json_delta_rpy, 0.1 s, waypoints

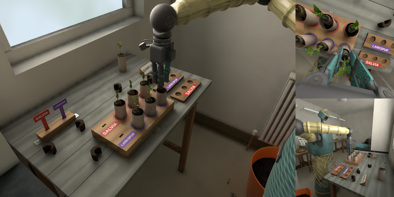R 643 -124 1009, 0 0 -100, 5 -100 0, 21. Camera 258 434 1451, 49 -61 -62, -78 -62 0

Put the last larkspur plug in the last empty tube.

{"arm": {"position": {"x": -0.4, "y": 0.5, "z": -6.4}, "rotation": {"roll": 0.0, "pitch": -0.5, "yaw": -0.1}, "grip": 0.18}}
